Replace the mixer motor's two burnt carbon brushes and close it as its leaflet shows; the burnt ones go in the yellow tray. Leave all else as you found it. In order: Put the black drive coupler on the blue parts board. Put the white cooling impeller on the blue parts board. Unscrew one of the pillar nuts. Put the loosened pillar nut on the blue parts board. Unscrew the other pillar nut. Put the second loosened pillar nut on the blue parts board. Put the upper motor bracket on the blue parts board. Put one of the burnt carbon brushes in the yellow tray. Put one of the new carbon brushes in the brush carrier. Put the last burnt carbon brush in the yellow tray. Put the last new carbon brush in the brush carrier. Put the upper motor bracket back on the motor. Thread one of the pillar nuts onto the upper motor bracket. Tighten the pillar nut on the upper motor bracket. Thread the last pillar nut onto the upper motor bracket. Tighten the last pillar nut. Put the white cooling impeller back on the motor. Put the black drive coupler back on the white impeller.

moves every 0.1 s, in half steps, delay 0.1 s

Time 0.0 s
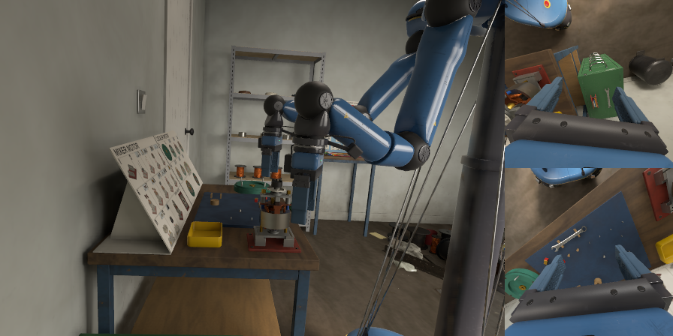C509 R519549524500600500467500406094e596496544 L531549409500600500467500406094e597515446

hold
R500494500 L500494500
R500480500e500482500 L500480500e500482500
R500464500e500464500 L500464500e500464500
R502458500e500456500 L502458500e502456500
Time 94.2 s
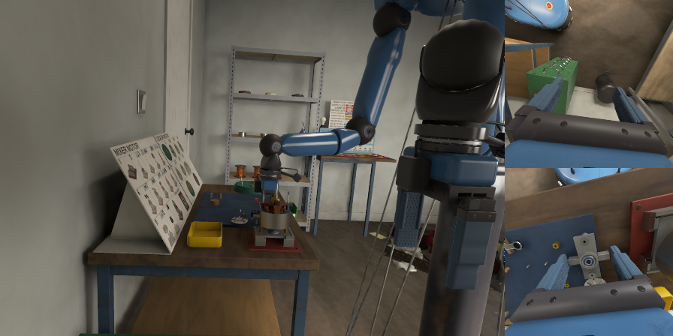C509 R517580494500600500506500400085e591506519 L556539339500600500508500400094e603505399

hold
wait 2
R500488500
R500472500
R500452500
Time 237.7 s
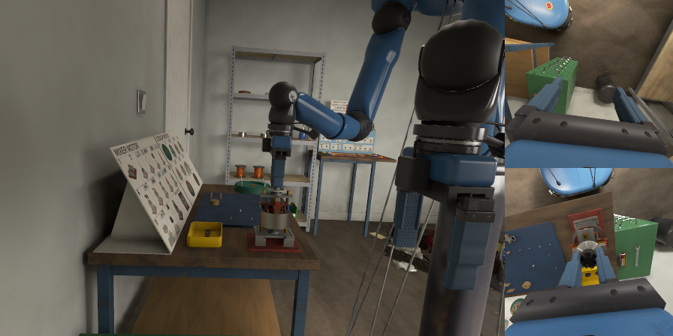C509 R520544460500600500505500400029e583502507 L556539339500600500508500400094e603505399

hold
R502498500
R502502500500500498515
hold
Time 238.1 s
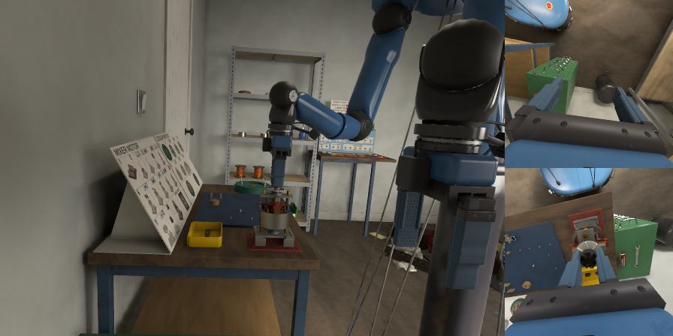C509 R520544460500600500505500400029e584502507 L556539339500600500508500400094e603505399

R502500502
hold
hold
hold
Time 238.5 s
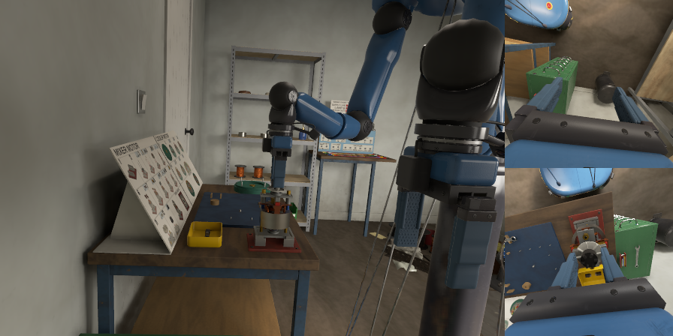C509 R520544460500600500505500400044e583502507 L556539339500600500508500400094e603505399

R500498500
R500490500
R500480500
R500474500
R500474504
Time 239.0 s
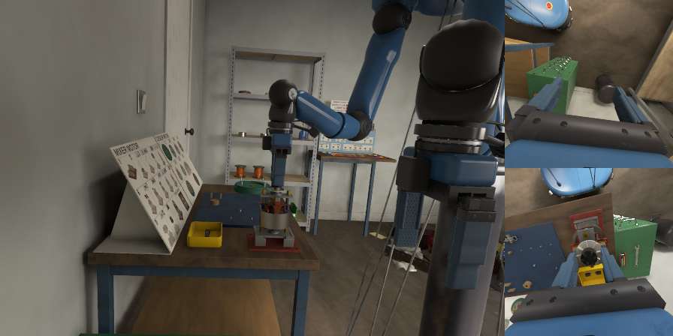C509 R520542460500600500505500400044e583502506 L556539339500600500508500400094e603505399

R493478520
R483484541
R470492571
R461498595
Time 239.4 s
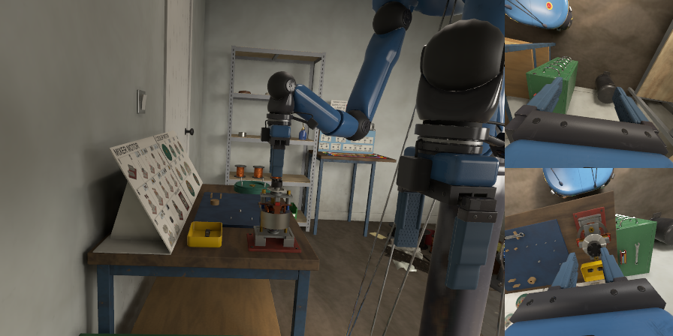C509 R518537465500600500505500400044e582502507 L556539339500600500508500400094e603505399

R456502609
R454504613
R454506611
R457506603
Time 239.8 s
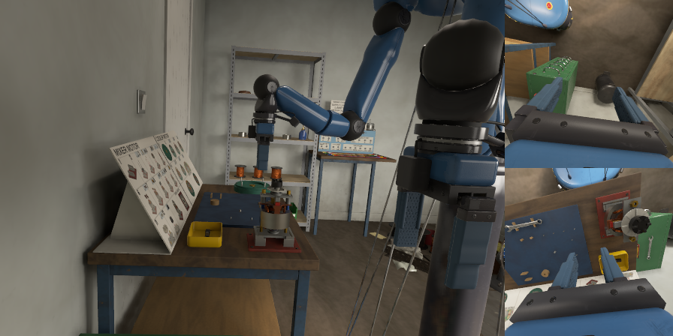C509 R509538487501600499505499400044e580503514 L556539339500600500508500400094e603505399

R465506579
R478506553502500502500
R489504526
hold
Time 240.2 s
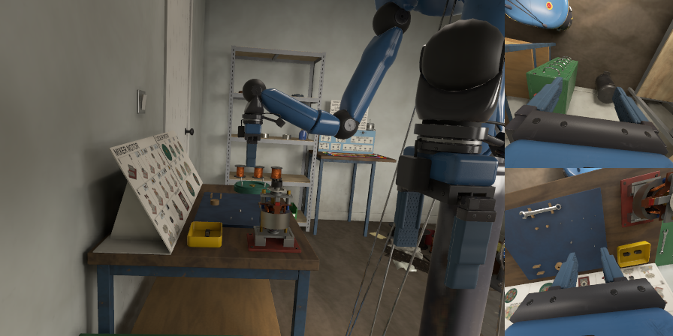C509 R501539505500600499505499400044e577502519 L556539339500600500508500400094e603505399

R500498500
hold
hold
hold
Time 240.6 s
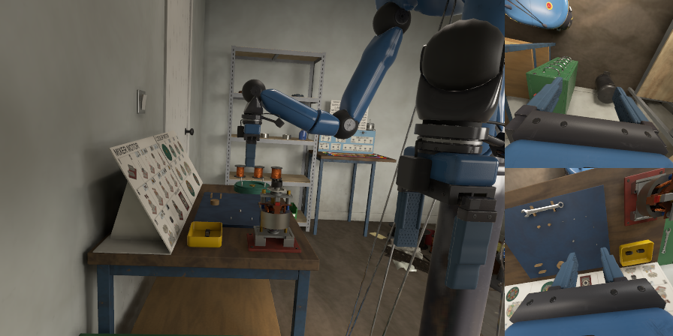C509 R501539506500600500505500400044e577502520 L556539339500600500508500400094e603505399

hold
hold
hold
hold
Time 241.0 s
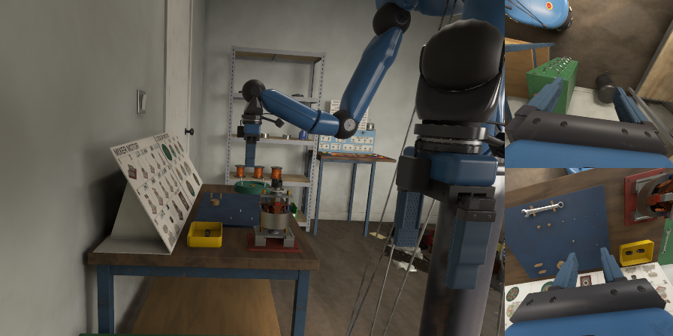C509 R501539506500600500505500400044e577502520 L556539339500600500508500400094e603505399

hold
hold
hold
hold
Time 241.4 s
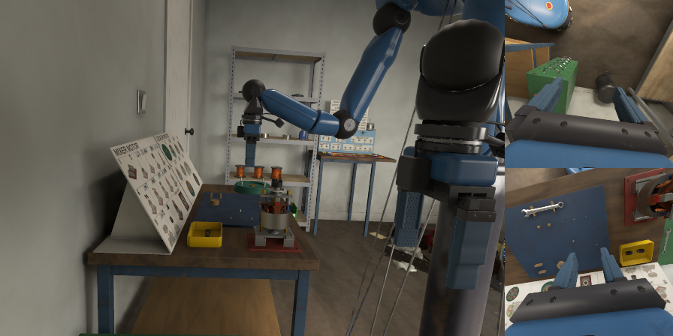C509 R501539506500600500505500400044e577502520 L556539339500600500508500400094e603505399

done
